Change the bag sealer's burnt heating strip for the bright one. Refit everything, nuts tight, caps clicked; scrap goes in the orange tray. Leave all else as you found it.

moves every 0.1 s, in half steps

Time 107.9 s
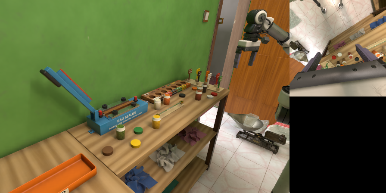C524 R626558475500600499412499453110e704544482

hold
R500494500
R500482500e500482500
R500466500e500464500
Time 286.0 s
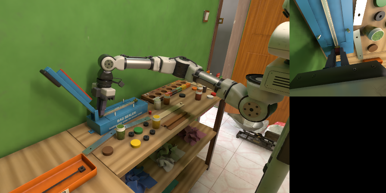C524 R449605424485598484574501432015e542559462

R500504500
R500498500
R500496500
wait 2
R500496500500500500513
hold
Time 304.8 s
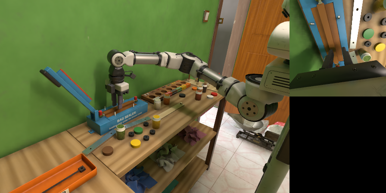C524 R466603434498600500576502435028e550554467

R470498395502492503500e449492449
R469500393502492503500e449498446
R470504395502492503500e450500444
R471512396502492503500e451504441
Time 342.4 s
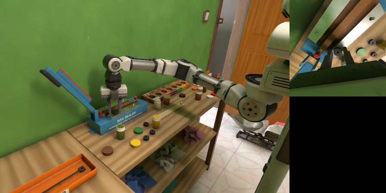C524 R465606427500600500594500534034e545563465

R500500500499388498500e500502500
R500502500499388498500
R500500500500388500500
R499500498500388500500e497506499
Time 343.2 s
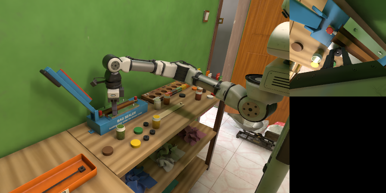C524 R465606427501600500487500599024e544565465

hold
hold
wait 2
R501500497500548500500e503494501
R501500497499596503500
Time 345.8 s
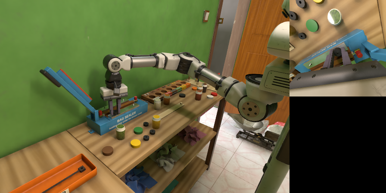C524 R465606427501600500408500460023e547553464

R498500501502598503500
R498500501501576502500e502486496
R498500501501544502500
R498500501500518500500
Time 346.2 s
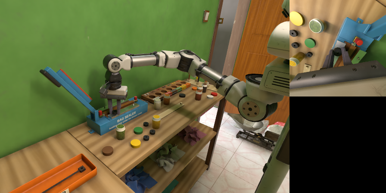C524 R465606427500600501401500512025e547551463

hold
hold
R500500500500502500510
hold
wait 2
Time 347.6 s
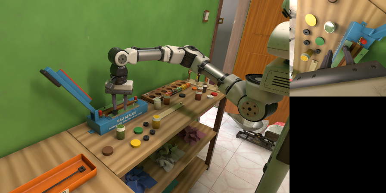C524 R474597421500600504400500505035e551544465

R591498441507478500500e524502521
R591502441508478498500e517510518
R585514444506478499500e513502511
R580532447507476500500
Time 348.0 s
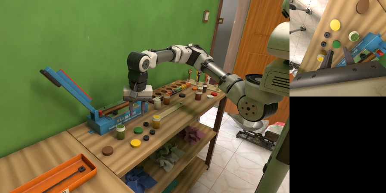C524 R493598409499600510401500489035e556544468

R561558461504476500500
R533586480503478498500
R510588494502482499500
R502566496500488500500e494526506
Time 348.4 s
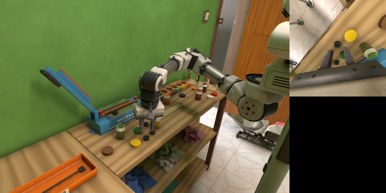C524 R502614403496599513404500473035e555551470

R501538497500494500500
R500516500
hold
hold
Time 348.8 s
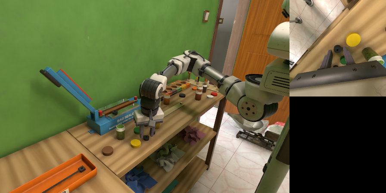C524 R502619403496599513405500470035e554552470

hold
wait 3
R500508500
R500516500
R500520500
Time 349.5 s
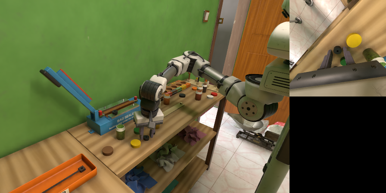C524 R502621403496599513405500470035e554553470

R500516500
R500510500
hold
hold
R500500500500500500480
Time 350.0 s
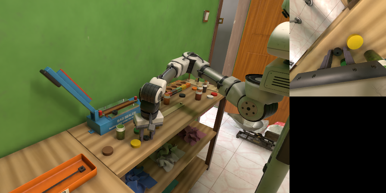C524 R502623403496599513405500470035e554554470

hold
hold
hold
hold
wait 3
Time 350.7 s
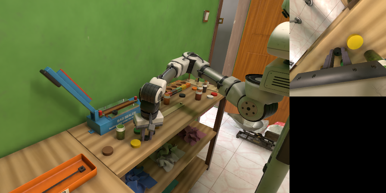C524 R502623403496599513405500470023e554554470

R500474500499496498500
R498446501499492498500
R491420505498486501500
R482406513501482502500e517460497
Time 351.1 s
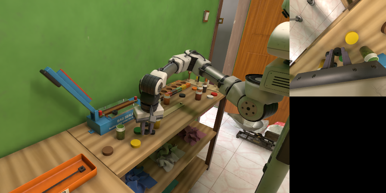C524 R501612404495599511407500464023e556551470

R459414529500478500500e511468496
R434434546500476500500e502486496
R418466558500478500500e492508498
R411488562501480502500e483516494
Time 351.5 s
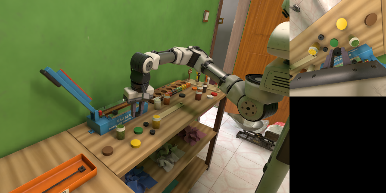C524 R488598413493599510414499449023e556547470

R409498566501480502500e479518492
R409500566501482502500e473516486
R409502566500482500500e471516482
R409504566502482499500e464516475
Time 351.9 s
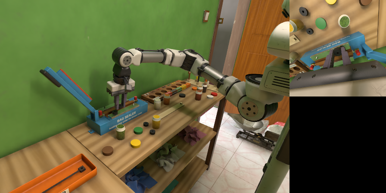C524 R469597427492599508422499437023e551551467

R411506565503480501500e462516472
R417510559503482501500e459514466
R441520542503486501500
R467528522501490502500
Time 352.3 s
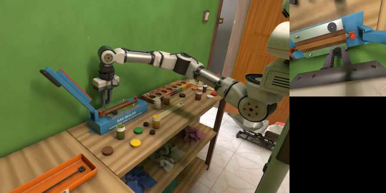C524 R452600439491599508431500428023e542555460

R486520511
R495508503
hold
hold
hold
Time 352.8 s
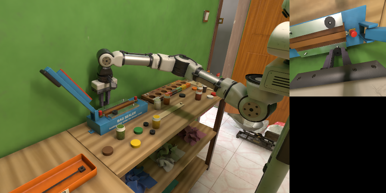C524 R450602441490599508432499427023e542556460

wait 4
R502502499
R503504498
R503508498
R502512499
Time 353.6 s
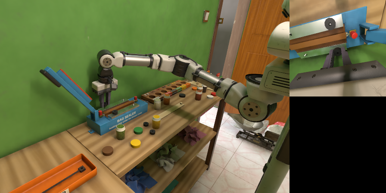C524 R451604440490599508432499426023e542557461

R500514500
R500516500
R500518500
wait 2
R501510502
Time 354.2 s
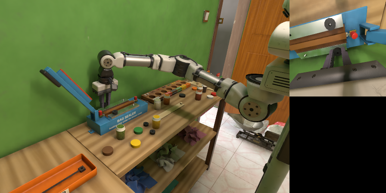C524 R451604440489599509432499427023e542557461

R502504503
hold
R500504504
R498502504
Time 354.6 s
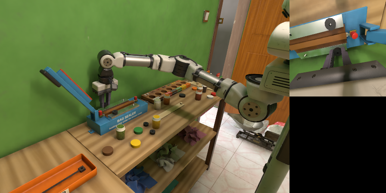C524 R451604440490599508432499426023e542557461

R497502502
R496502498
R498500497
R500500496
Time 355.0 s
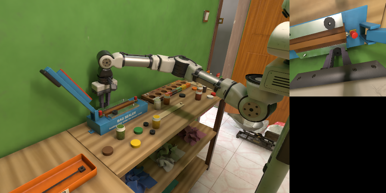C524 R450604441491599508432500427023e542558460

hold
R501500495
R502500496
R504500495
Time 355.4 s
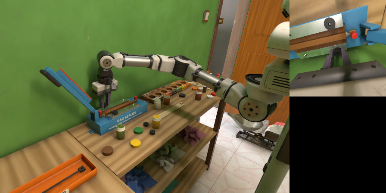C524 R451604440490599509432500427023e542557461

R505498497
hold
R506498499
R505498501
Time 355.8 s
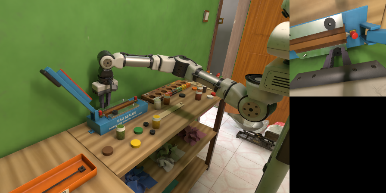C524 R451604440489599509432499427023e542557461

hold
R502500499
R501500497501500497500
R501506497
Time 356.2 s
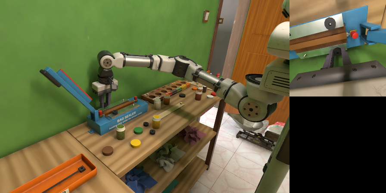C524 R451604441490599509432500426023e542558461

R501512497
R502512499
hold
hold
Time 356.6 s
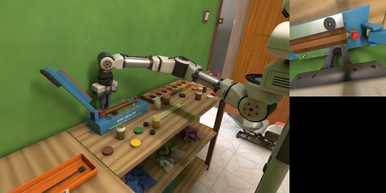C524 R451606441490599509432500426023e542558461

R502502499495546503500e502494499
R502502499491590508500
R501502497488608512500e503496501
R501502497488610514500
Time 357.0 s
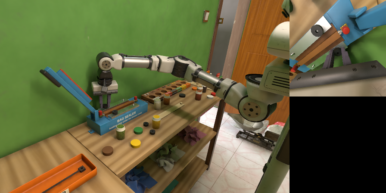C524 R451606441492599510404495471024e541557460

R501500497488610514500e505496504
R502500499488610514500
R502500499490610515500e506496506
R502500499492604514500
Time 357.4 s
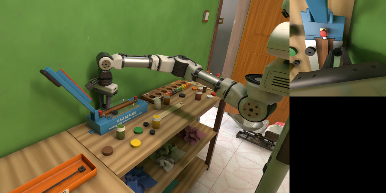C524 R451606440492599508414489551024e541557460

R502500499495566508500
R502500499498524504500
hold
hold
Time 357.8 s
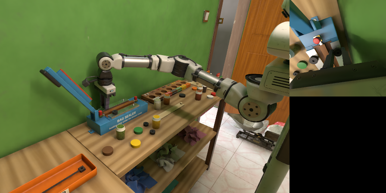C524 R451606440492599508433489573024e541557460

R502500499501500502510
hold
hold
hold
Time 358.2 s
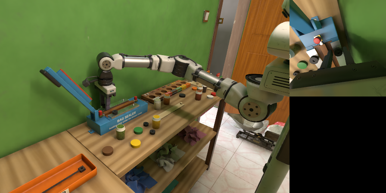C524 R451606440492599508433488573034e542557460

R500500500500494500500
R500500500504458495500e502496499
R500500500508418493500
R500498500508400490500
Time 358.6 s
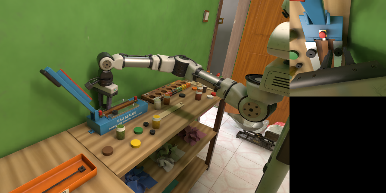C524 R451606440491599509409488540034e542557460

R500500500510398489500e500500500
R500500500510396489500
R500498500510396489500
R500500500510398489500e501502502
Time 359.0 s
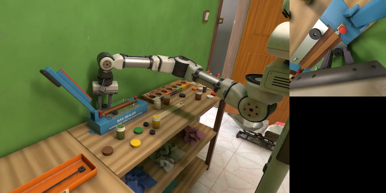C524 R451606440491599509407495463034e542558461

R498500501510398489500
R500498500507396489500e500500500
R500500500507396489500
R500498500510398489500
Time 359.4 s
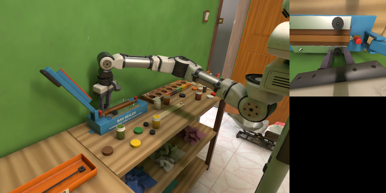C524 R451606440491599508460504409034e542558461

R500500500510398489500e503500501
R499500498510396489500
R500500500510396489500
R500500500508398490500e501502502
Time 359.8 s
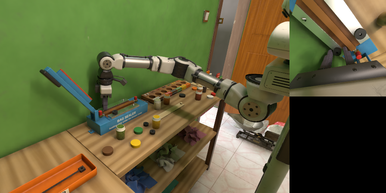C524 R451605440491599508536511407034e542559461

R500500500508404490487
R500498500506440494500
hold
R498500501500498500500
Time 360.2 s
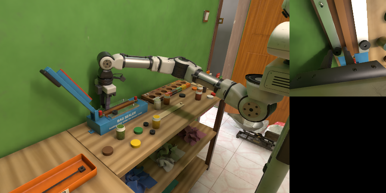C524 R451605440490599508567512426028e542559461

hold
hold
R502500499500506500500
R502500499495542503496e499492498
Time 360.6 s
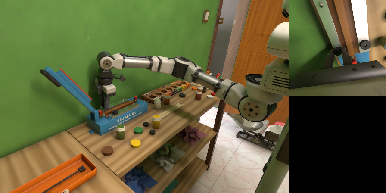C524 R450605440491599508562512423025e542559461

R502500499492582507500
R502500499492600510500
R502500499490604511500e504498502
R501500497490604511500
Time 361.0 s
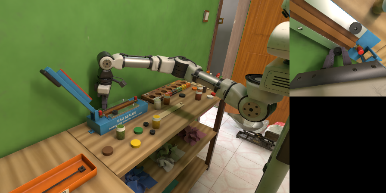C524 R450605441490599508493507400024e542558461

R501500497490604511500e499494498
R501500497490604511500
R501500497490604511500
R501500497490604511500e499496498
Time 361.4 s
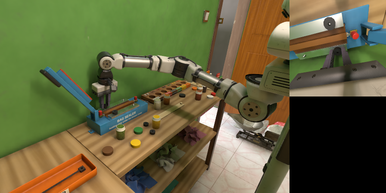C524 R450605441491599509425499434024e542558461

R501502497490604511500
R501500497490606511500e502494499
R501500497488606512500
R501500497489604513500e505496504
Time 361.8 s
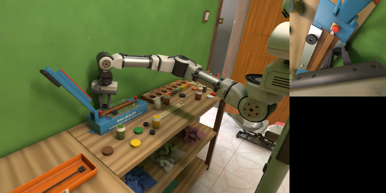C524 R451605441492599509401491507025e541557460

R501500497491602512500
R501500497491604512500e500494500
R499500498491596512500
R499500498495560508500
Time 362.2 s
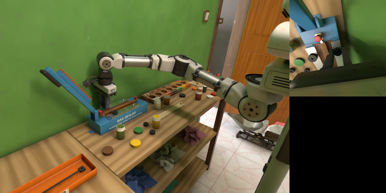C524 R451606440492599508430488570025e542556460

hold
hold
hold
R501498497498500501510
hold
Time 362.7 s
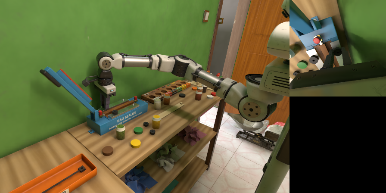C524 R451606440492599508433488573025e542556460

hold
hold
R500500500
hold
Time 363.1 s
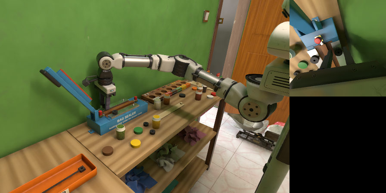C524 R451605440491599508433488573035e542556460

R499500503503474498500
R500500500508428493500e500498500
R500500500510396489500
R500500500510388489500e501502502
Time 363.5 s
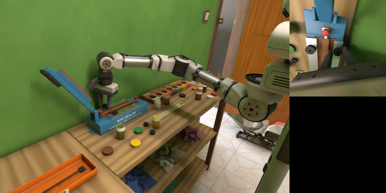C524 R451605440491599509404489525035e542557460

R500500500509386488500
R500500500511386487500e499502498
R500500500512386488500
R500500500510384489500e502504503
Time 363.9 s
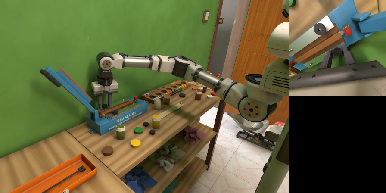C524 R451605440491599509418497442035e542558460

R500500500509384488500
R498500501510386489500e497500499
R498500501510386489500
R501500502512386488500
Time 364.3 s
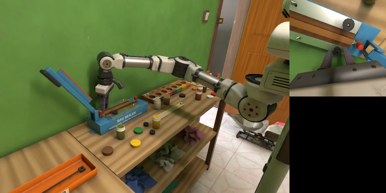C524 R450605440490599508491507401035e542558461

R500500500512386488500e500500500
R499502498511384487500
R500500500511384487500e499500498
R500500500509386488500
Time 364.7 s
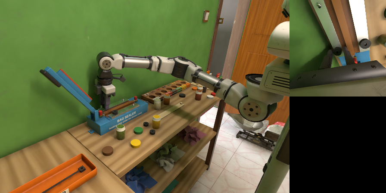C524 R450605440491599508571512430035e541559461

R500500500510386489500e500498500
R500500500510386489500
R500500500508412490486
R500500500504456495500
